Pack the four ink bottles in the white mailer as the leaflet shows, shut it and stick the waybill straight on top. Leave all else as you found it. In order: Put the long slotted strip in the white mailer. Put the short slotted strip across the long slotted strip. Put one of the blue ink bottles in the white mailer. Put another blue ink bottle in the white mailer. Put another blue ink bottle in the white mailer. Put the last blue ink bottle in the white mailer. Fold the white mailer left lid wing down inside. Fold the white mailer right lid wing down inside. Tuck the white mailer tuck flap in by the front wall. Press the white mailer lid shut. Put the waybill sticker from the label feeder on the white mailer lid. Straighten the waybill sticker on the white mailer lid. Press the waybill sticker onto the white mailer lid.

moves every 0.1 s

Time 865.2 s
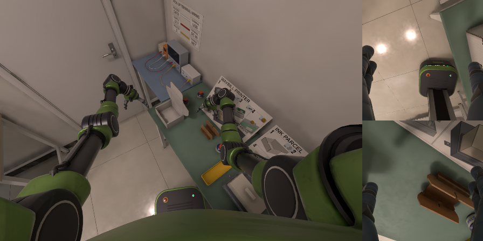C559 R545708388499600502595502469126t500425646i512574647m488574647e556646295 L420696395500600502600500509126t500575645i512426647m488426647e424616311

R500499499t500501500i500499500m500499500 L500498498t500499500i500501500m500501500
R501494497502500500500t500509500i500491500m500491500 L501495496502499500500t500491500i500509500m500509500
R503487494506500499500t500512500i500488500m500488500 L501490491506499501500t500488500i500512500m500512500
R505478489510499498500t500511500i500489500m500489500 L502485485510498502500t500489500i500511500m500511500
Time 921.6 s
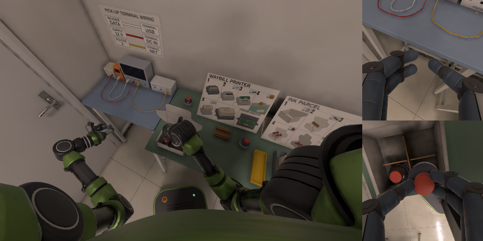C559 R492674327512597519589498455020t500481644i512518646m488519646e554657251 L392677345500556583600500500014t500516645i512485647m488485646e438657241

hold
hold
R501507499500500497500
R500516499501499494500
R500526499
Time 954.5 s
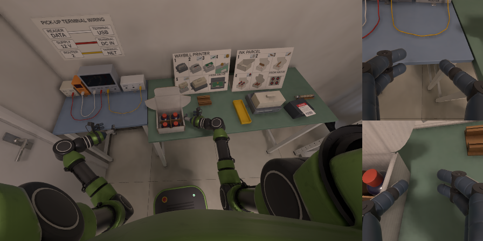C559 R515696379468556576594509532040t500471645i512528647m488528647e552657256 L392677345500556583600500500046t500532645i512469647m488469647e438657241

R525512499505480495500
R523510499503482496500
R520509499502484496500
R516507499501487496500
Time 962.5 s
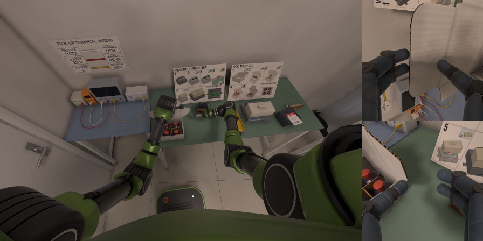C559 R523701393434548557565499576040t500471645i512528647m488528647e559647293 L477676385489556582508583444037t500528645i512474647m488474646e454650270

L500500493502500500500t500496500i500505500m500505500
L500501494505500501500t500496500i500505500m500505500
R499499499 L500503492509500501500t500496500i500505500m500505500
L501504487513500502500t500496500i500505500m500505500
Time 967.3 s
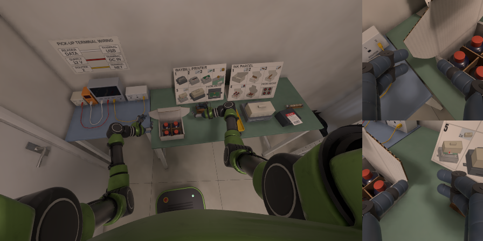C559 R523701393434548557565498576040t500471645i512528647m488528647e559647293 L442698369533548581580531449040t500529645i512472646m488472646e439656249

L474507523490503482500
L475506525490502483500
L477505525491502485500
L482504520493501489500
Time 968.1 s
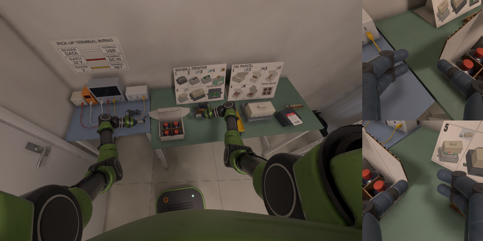C559 R524701393434548557565498576040t500471645i512528647m488528647e559647292 L431701380549548573583502444040t500529645i512472646m488472646e425646275

hold
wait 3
L501499499
hold
hold
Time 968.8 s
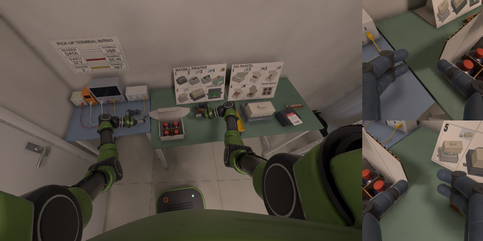C559 R524701393434548557565498576040t500471645i512528647m488528647e559647293 L431701381548548573583502444040t500529645i512472646m488472646e425646275

R490499498t500502500i500498500m500498500 L511499500t500498500i500501500m500501500
R479499496t500506499i500495499m500494499 L521499502t500494499i500505499m500505499
R470499495499500500500t500502500i500498500m500497500 L531499503499500500500t500498500i500502500m500502500
R468499494t500502500i500497500m500496500 L532499503t500494498i500505499m500505499
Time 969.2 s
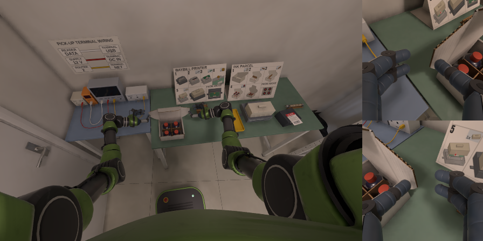C559 R516701392434549557565499576034t500474645i512525646m488524647e557648291 L439701382548549573583502444034t500526645i512475646m488475646e427647274

R470499495499502500500t500503501i500496501m500496500 L530499502499498500500t500497501i500504501m500504501
R475499495499504499500m500496500 L524499500499496500500t500497501
R483499494499507499500t500501500i500499500m500499500 L516498499498492500500t500501501i500500501m500500501
R492498494498511499500t500504499i500497499m500496499 L509498496498489501500t500496499i500504499m500504499
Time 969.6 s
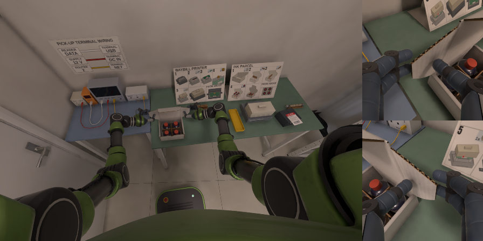C559 R508701390438551560569499572028t500477645i512522647m488521647e553650287 L446701382543551574586501449028t500523645i512478647m488478647e432649271

R497498494498513499500t500501500i500499500m500499500 L505497495498486501500t500499500i500501500m500501500
R498497494498514499500t500504499i500496499m500497499 L504497494498486501500t500495499i500504499m500504499
R498497493498514498500t500507498i500494499m500494499 L503497494498486501500t500493497i500506498m500506498
R498498493497514498500t500511496i500491497m500491497 L503498494497486501500t500488496i500509497m500510497
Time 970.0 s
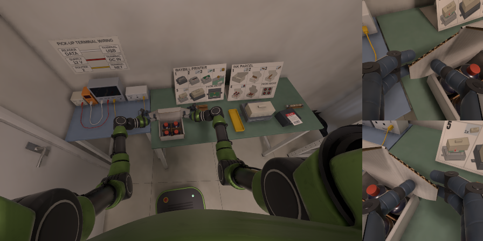C559 R508701389450554568580500560018t500483644i512517646m488519646e552653278 L447701381530554579593501464020t500518644i512483645m488480646e436653262

R498498493497514498500 L504499494496486501500
R498498493496514498500t500508498i500493498m500490497 L504499494496486501500i500505499m500509497
R498498492496514498500t500505499m500490497 L504498494496486501500t500493498i500504500m500510497
R497498492496514498500t500505499 L504498493496486501500t500493498i500503500
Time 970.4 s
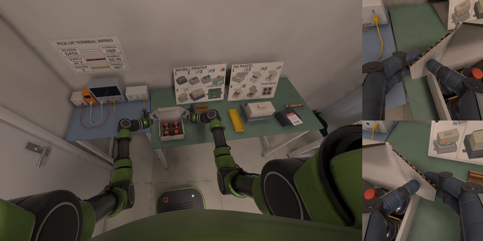C559 R507701387463558572589500545008t500488643i512510643m488516646e551655270 L448701379516558580598500481010t500513643i512490644m488483646e439655255

R496499491496514498500t500506498i500497500m500490497 L505498493495486500500m500510497
R496499491495514498500 L506499493494486500500t500493498i500502500m500511497
R495499490494514498500m500490497 L507499493494486500500t500493498
R494498491493513498500t500505499i500498500m500490497 L508499492494487500500
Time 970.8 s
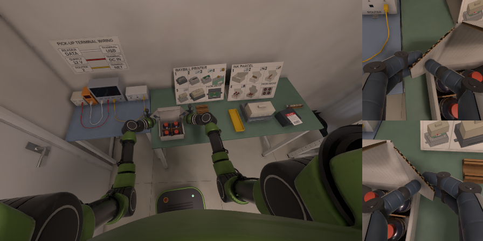C559 R506701385477564573596500529005t500489642i512507643m488514646e550656264 L450701377502564577600500497007t500511643i512492644m488483646e441656250

R492498490493512498500t500505499m500490497 L511498492493488500500t500493498i500502499m500512496
R489498489492510498500t500505499i500498500 L514498492492490500500
R483498488491507499500t500505498m500489496 L519498493491493500500m500512496
R479498488491504499500t500505498i500497499m500489496 L523498494491496500500i500502500m500512496
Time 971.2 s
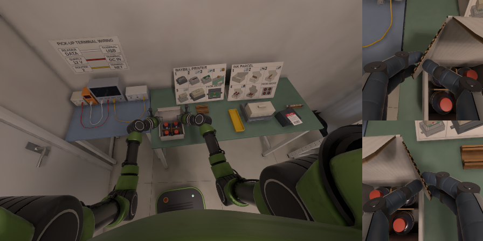C559 R502701381487572568598500518000t500492642i512507644m488511645e550656262 L455701375494572570600500508001t500508642i512493643m488487646e443656248

R478498491493501499500i500496499 L524498497493499499500t500496499i500503500
R480499494495499499500t500505499i500495498m500493497 L521499499495501499500t500496499i500504499m500508498
R487499496i500493498m500495499 L514499500i500506498m500505499
Ri500491496m500497499 Lt500495498i500508497
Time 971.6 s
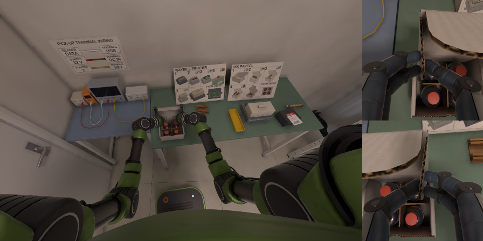C559 R496700379488576564598500518000t500491643i512510645m488507644e548656264 L462700375494576565600500508000t500508643i512490645m488492645e443656250

Ri500489496m500498500 Lt500494498i500510496
Rt500506497i500489495 Lm500502499
R499500498m500499500
Ri500488495 Li500511496
R499502495504499500500 L501502497504500501500
R500504492508499501500 L501504493508500501500
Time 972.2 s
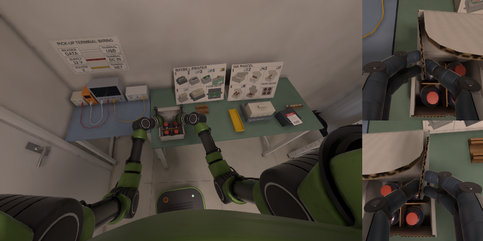C559 R496700379488575565598500518000t500492643i512510645m488507645e548656264 L462700374494575566600500509000t500508643i512490645m488492645e443656250

R500507487513499502500 L502507489513501502500
R501509485516499502500 L502509486516501502500
R501511483519499502500 L502511484519501503500
R501512483520499502500i500487494 L502512484520501503500i500512495m500501500
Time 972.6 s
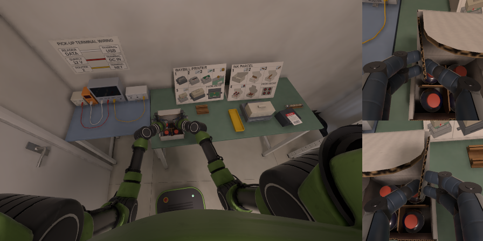C559 R496703375486562577598499519000t500492643i512510645m488507645e551657255 L462703371493562578600501509000t500508643i512490645m488492645e443657240

R501514483521499503500 L502514484521501503500
R501516484521500503500 L502516485521501503500
R502518484522500503500 L501517486522500503500
R503519485521500502500 L501519486521500503500
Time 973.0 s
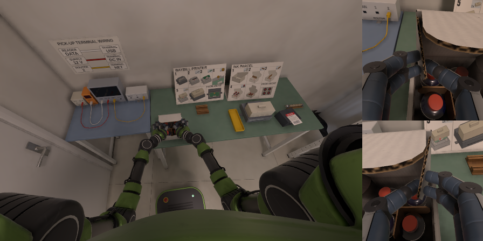C559 R496707371484540590598499518000t500492643i512511645m488507645e554657248 L463707366492540591600502508000t500508643i512490645m488492645e442657233

R504520487521500502500t500505498i500486493m500500501 L499519488521499502500
R505520489520501503500 L497519489520499502500
R506518491519503504500 L495518491519498501500
R507516493517504504500 L495516493517497501500
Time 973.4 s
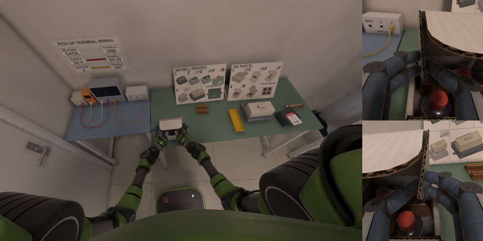C559 R497713367483517597599499517000t500492643i512510644m488508646e553657250 L463713363490517598600501510000t500508643i512491645m488492645e442657234

R507512495513503503500t500506498i500486494m500498499 L495513495514497500500
R506509496510502502500 L495510496511497500500t500494497i500512495
R504505498t500506498m500497499
R502502498504501500500
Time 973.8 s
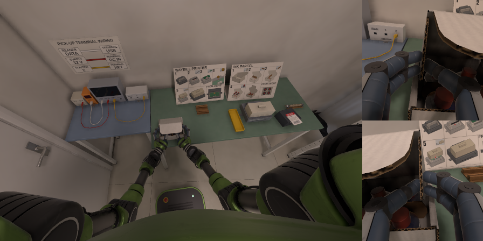C559 R499717366486504599599501514000t500492643i512508644m488508646e551657255 L462717361487503599599499513000t500507643i512492644m488491646e443657240

R501500499
Ri500487494m500496498
Rt500507497
Lt500495498i500509496
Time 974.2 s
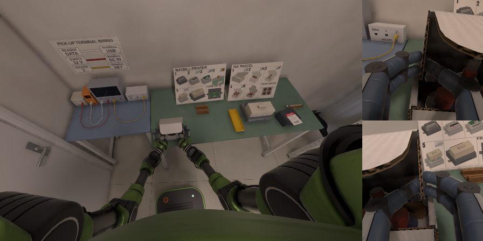C559 R500717366486502599599500514000t500492643i512507644m488508646e551657255 L461717361487503599599500513000t500508643i512493644m488491645e443657240

Lt500498500i500503499m500501500
Lt500501500i500499500m500499500
Lt500502500i500498500m500498500
Lt500503500i500497500m500497500
Lm500497500
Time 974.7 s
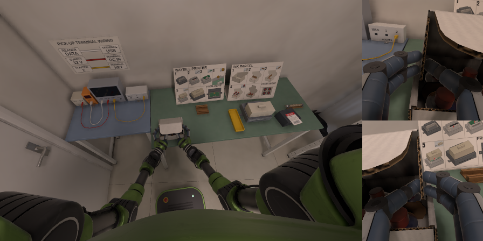C559 R500717366486502599599500514000t500492643i512507644m488508646e551657255 L461717361487503599599500513003t500510643i512490644m488489646e443657241

hold
Lt500503501i500497501m500497501
L500499497t500504502i500496502m500497501
L500499489t500505502
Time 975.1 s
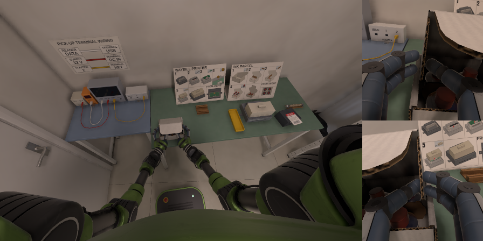C559 R500717366486502599599500514000t500492643i512507644m488508646e551657255 L461717361487503599599500513011t500514645i512486646m488486646e443657240

L500499477i500497501m500498500
L500498463
L498496454t500504500i500496500m500497500
L485490460499501503500t500512500i500488500m500489500
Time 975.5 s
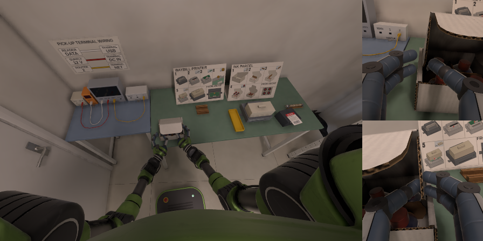C559 R500717366486502599599500514000t500492643i512507644m488508646e551657255 L461716348487503599599500513018t500518645i512483646m488483646e442657229

L470483474498503506500t500517500i500484500m500484500
Rt500506498m500497499 L455477494496504509500m500486500
L447475508495505511500i500492500
L445473516493506514500
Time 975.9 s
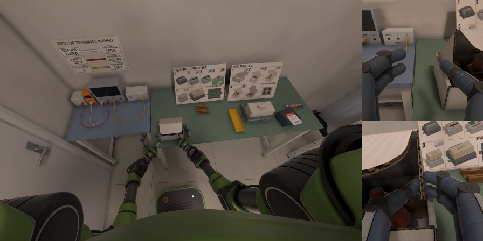C559 R500717366486502599599500514000t500492644i512507644m488508646e551657256 L446708346492506599599511507048t500533645i512469647m488468647e445655219

L447473518491507516500
L456474516490507518500
L466476514489507519500
L479479511489507519500
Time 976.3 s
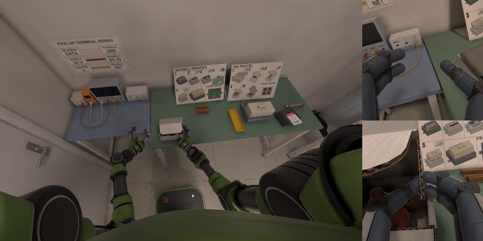C559 R500717366486502599599500514000t500492644i512507644m488508646e551657255 L431699352499518598595532495049t500534645i512468647m488468646e449656223

L488480510489507519500
L495483508490507518500
L500484506490508518500
L504484505490508518500
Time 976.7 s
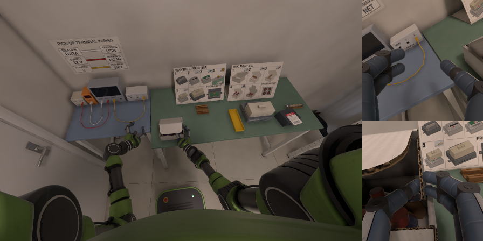C559 R500717366486502599599500514000t500492644i512507644m488508646e551657255 L430694355503530595584551481049t500534645i512468647m488468646e448656226

L506484505490508519500
L508485505489508519500
L508486505489508519500
L510486505490508518500
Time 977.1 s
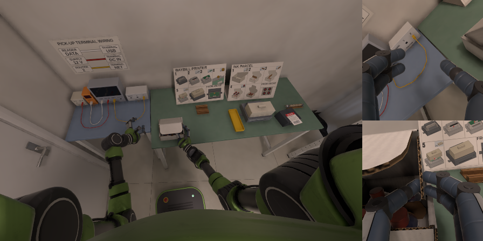C559 R500717366486502599599500514000t500492644i512507644m488508646e551657255 L432689357503543590568565466049t500534645i512468647m488468646e445657230

L512487504490508518500
L515487504490508518500
L519488503489508518500
L526490501489508518500
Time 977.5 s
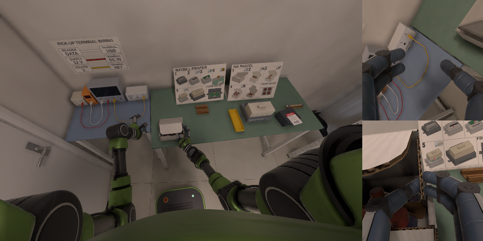C559 R500717366486502599599500514000t500492644i512507644m488508646e551657255 L438685358501555583548573451049t500534645i512468647m488468646e443657236

L534493499490509518500
L545496496490509518500
L553499493490508517500
L560503491491507515500
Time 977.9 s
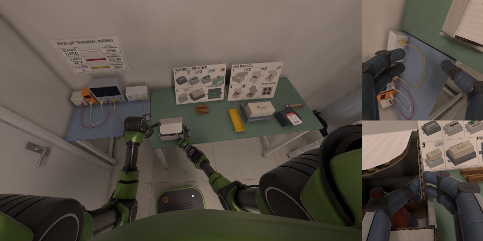C559 R500717366486502599599500514000t500492644i512507644m488508646e551657255 L454684357496565576526574438049t500534645i512468647m488468646e443657241

L562506489493506513500
L558507489494505510500
L551507490495504508500
L539505492496503506500
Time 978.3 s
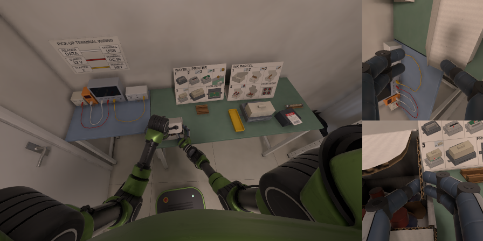C559 R500717366486502599599500514000t500492644i512507644m488508646e551657255 L473687354491569571513572432049t500534645i512468647m488468646e446656247

L529504494497503505500
L517502496
hold
hold
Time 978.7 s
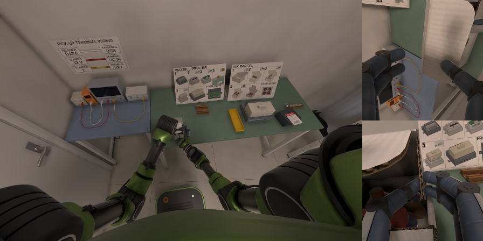C559 R500717366486502599599500514000t500492644i512507644m488508646e551657255 L479688352490571570509571430049t500534645i512468647m488468646e448656249

L499499499
hold
hold
hold
L499506502497500500500
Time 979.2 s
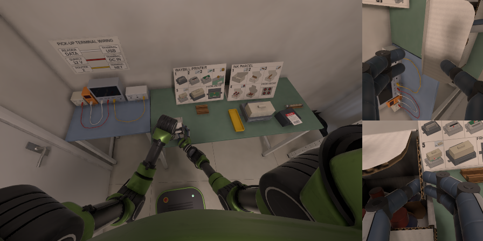C559 R500717366486502599599500514000t500492644i512507644m488508646e551657255 L479688352491571570509571430049t500534645i512468647m488468646e448656249

L499513504495500499500
L499518506493500499500
L499519507492500499500
L499518506491500499500
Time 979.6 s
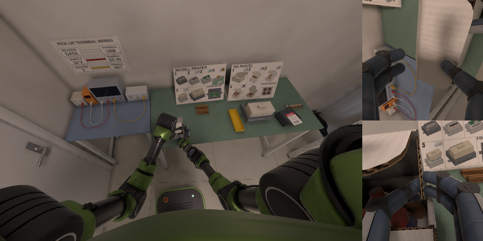C559 R500717366486502599599500514000t500492644i512507644m488508646e551657255 L479693354491576565510565425049t500534645i512468647m488468646e450655253

Rt500504499i500490496m500498500 L498516506490500499500
Rt500501500i500497499m500499500 L499514505491500498500
R500499498t500499500i500501500m500501500 L499511504492500499500
R502498490t500498500i500502500m500502500 L499507502495500499500
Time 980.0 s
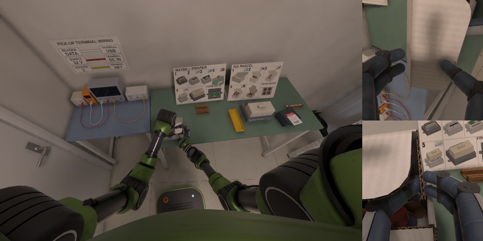C559 R500717365486502599599500514000t500491644i512509645m488509647e551657255 L479699356493583556511556418049t500533645i512468647m488468646e451654260

R505498479t500497500i500503500m500503500
R508497465t500496500i500503500m500503500
R512496457t500496500i500503500m500504500
R518493464t500494501i500505501m500506500
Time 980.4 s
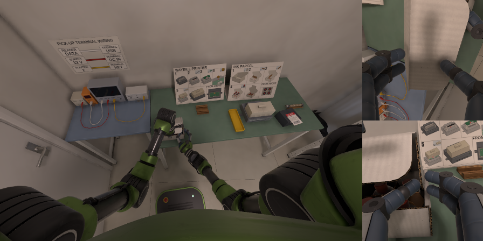C559 R502716355486502599599500514008t500487644i512512645m488513647e556656245 L479700356493584554511554417049t500533645i512468647m488468646e452653260

R525489478500500500500t500494501i500505501
R536486500497499500500 L500500500t500500501
R545485515493498499500i500503501 L500501501
R553486523488497497500 L499505502
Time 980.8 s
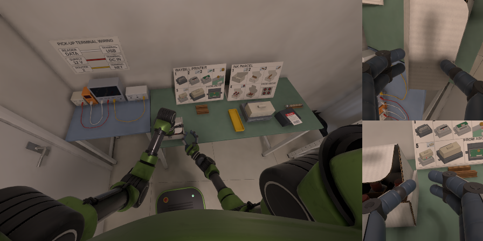C559 R514712353485506599599501515018t500482645i512517646m488517647e556655235 L479700357493584554511554417049t500534646i512468647m488468646e451653261

R557489522484496496500 L499510503t500499500i500501500
R559491520481496495500 L499512503501500500500m500501500
R561493518481496495500 L499511503504500501500t500499499
R562493518482496496500t500499500 L500509501508500501500
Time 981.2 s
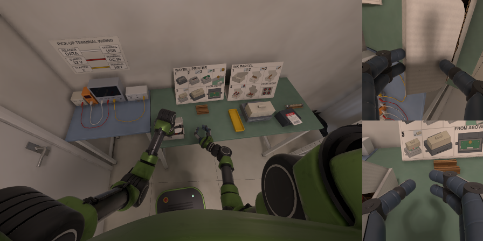C559 R534709361480526594598499521019t500482645i512517647m488518647e549655236 L479703358493583555511555417048t500532646i512468647m488468647e452653261

R563493517483496496500 L500509499512500502500t500497500m500503500
R562493517484497496500 L500509498516500502500t500495499i500504499
R559493516485497496500 L500510497519500502500t500490498i500508499m500507499
R552493515487497497500 L500512495519500502500t500487497i500510498m500510498
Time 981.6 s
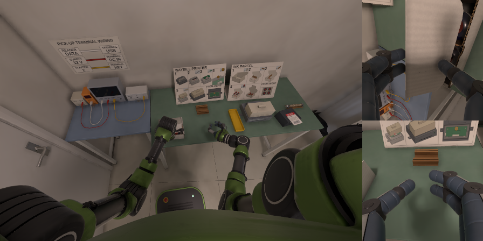C559 R556707367477545586597499526020t500481645i512517647m488518647e550657248 L479706358490573568509569428042t500529645i512470646m488470646e449655253

R544494513489497498500 L500512494518501502500
R533496510492498499500 L500513493514501501500t500490498i500510498m500510498
R524497507494499499500 L500513492510501501500t500492498
R513498503 L500512492505500500500t500498500i500504500m500504500
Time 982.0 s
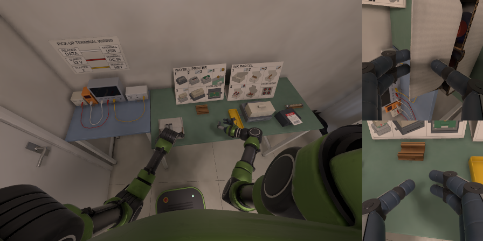C559 R570706370476555580596501529020t500481645i512517647m488518647e556657259 L479711357490559580507581441026t500519643i512477645m488477645e446656245

R505498501 L501512491500500500500t500508502i500496501m500496501
L501509491494500499500t500514503i500492501m500492501
L500509491490500499500t500514503i500491501m500491501
L500509492489500499500t500509501i500493500m500493500
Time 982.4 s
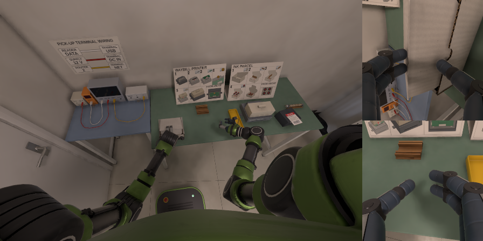C559 R571706371476556579596501529020t500481645i512517647m488518647e557656260 L479714354490562577508578438044t500530645i512469646m488469647e446656244

L500512492490500499500t500503500
L500516492493500499500i500499500
L500519493495500499500
L500520493i500502500m500502500
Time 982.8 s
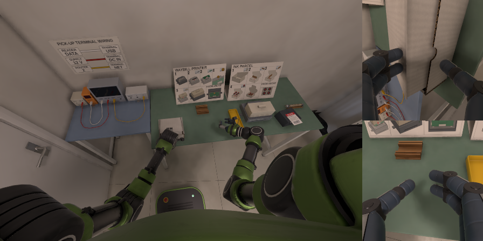C559 R571706371476556579596501529020t500481645i512517647m488518647e556656260 L479720351491570571509572431051t500533645i512465646m488465646e447656246

L500519495
L500518496i500503500m500503500
L500515497m500503500
L499509498i500504500m500504500
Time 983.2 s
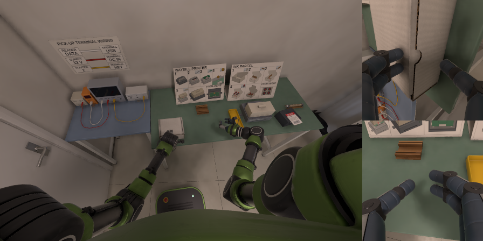C559 R571706371476556579596501529020t500481645i512517647m488518647e557656260 L480726350491570570509571430051t500533645i512466647m488466647e447656247

L499503498
L500494496i500504500m500504500
L500485494
L500478492
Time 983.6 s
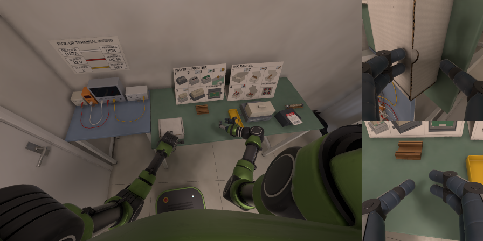C559 R571706371476556579596501529020t500481645i512517647m488518647e557656260 L480725349491570570509571430047t500533645i512469647m488469647e447656246

L500475491i500499500m500499500
L500477491i500499500
L501481493
L500489496
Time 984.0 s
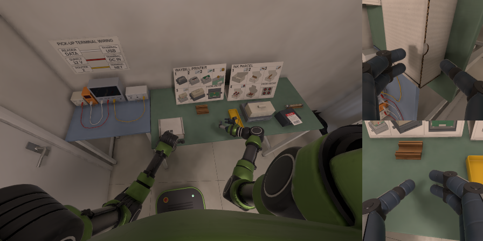C559 R571706371476556579596501529020t500481645i512517647m488518647e557656260 L480717346491571570509571430048t500533645i512469647m488468647e445657243

hold
hold
hold
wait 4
L488496499501497498500t500508500i500491500m500492500
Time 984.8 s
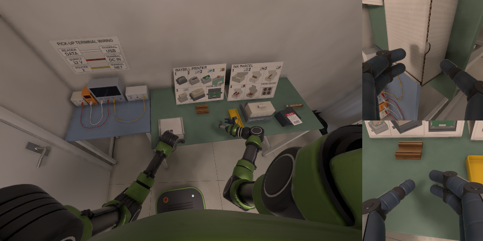C559 R571706371476556579596501529020t500481645i512517647m488518647e557656260 L480716346491571570509571430048t500533645i512469647m488468647e445657242

L476493499502494496500t500517500i500483500m500483500
L461489498504490493500t500517500i500483500m500483500
L452486498506487491500i500488500
L443484498507485490500
